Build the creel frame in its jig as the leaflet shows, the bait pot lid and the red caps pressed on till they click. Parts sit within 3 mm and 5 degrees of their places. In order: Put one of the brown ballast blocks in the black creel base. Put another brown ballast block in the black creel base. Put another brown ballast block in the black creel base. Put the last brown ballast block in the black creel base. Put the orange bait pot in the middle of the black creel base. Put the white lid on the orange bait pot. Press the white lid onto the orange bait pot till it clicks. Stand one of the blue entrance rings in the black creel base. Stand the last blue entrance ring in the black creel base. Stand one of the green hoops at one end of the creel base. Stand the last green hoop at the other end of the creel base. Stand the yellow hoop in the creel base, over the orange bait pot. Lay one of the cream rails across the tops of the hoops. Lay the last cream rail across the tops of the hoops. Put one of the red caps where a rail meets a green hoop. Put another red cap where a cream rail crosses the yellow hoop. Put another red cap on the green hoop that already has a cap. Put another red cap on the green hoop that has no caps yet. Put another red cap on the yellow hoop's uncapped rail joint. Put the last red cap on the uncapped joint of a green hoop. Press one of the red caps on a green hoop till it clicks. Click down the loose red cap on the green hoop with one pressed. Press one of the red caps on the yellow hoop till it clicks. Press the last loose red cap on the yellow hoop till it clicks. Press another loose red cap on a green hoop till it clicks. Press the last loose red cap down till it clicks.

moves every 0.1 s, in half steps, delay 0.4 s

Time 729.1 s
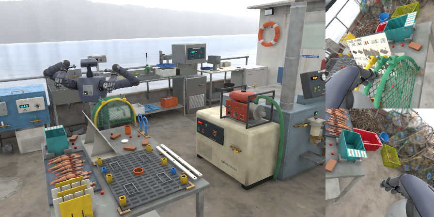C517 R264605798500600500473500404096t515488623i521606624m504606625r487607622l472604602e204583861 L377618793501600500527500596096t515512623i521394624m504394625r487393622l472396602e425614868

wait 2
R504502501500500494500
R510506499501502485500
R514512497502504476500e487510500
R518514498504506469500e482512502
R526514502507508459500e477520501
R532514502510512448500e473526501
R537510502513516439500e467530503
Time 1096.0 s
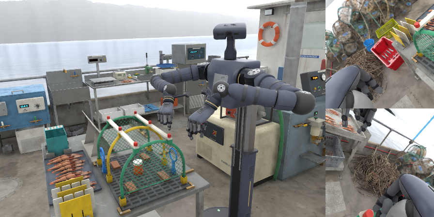C517 R503616538501598479471480406000t521544580i517548624m506544575r490540566l478539560e487574648 L531605485500600500593500536019t515477624i515429626m507457574r490459566l478461560e631568472

R454490581499514498500e506486585
R450494583499512498500e511480587
R448496581500508500500e517484587
R447498579502506499500
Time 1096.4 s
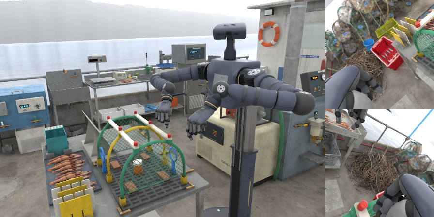C517 R499614545499598479466480408000t521544580i517548624m506544575r490540566l478539560e486573656 L531605484500600500593500536019t515477624i515429626m507457574r490459566l478461560e631568472

R449502581502506499500
R454506583500508500500
R464512580500508500500
R471514571500508500500
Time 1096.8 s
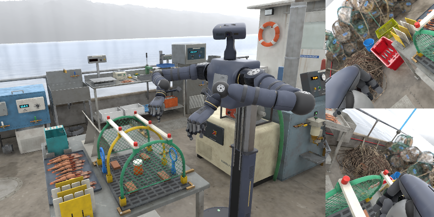C517 R488613563498598479457480412000t521544580i517548624m506544575r490540566l478539560e489570675 L531605484500600500593500536019t515477624i515429626m507457574r490459566l478461560e631568472

R483512555500508500500
R490510537500508500500
R496506518
hold
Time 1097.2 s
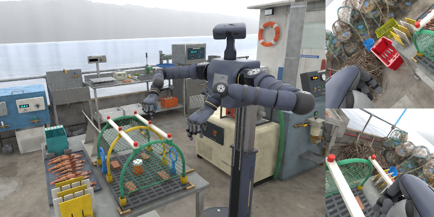C517 R478614581497598479452480414000t521544580i517548624m506544575r490540566l478539560e495569692 L531605484500600500593500536019t515477624i515429626m507457574r490459566l478461560e631568472

hold
hold
hold
hold
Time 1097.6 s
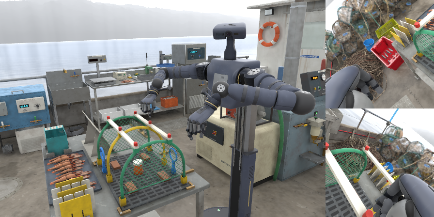C517 R475616590496598479448480417000t521544580i517548624m506544575r490540566l478539560e500569700 L531605484500600500593500536019t515477624i515429626m507457574r490459566l478461560e631568472

R501514502
R501526502
R501530504503500501500
R501528504e499504498
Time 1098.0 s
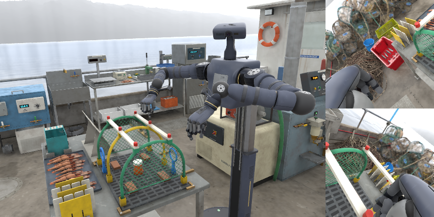C517 R475616590496598479448480417000t521544580i517548624m506544575r490540566l478539560e500569700 L531605484500600500593500536019t515477624i515429626m507457574r490459566l478461560e631568472

R501526502500500500500i499503501
R500536506
R498544507
R496550508
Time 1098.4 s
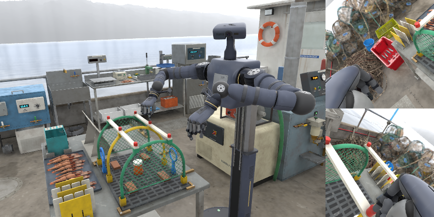C517 R475620590495598479448480417000t521544580i517547624m506544575r490540566l478539560e500571700 L531605484500600500593500536019t515477624i515429626m507457574r490459566l478461560e631568472

R494552508
R494548508
R497526503
R498504501
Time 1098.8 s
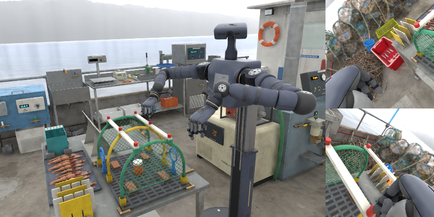C517 R476621590493597477449477417000t521544580i517548624m506544575r490540566l478539560e501571700 L532605485499600500593501536019t515477624i515429626m507457574r490459566l478461560e631568472

R497484497
R497468497
R501470497i500497499
R504486501500500500500i500498500
